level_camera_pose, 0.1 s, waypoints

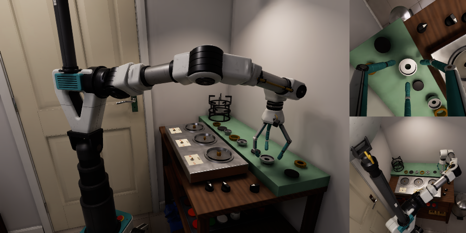R 394 436 756, 0 100 0, -67 0 74, 81, tips 0 -46 199, 41 23 200, -41 23 200. Base. Camera 1335, -1 32 95, 100 3 0
R598609439500600500433500574081t500500500i500500500m500500500 B500500500

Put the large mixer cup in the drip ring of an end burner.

R598615438499600501432499573067t500507500i492495500m508495500 B501500500
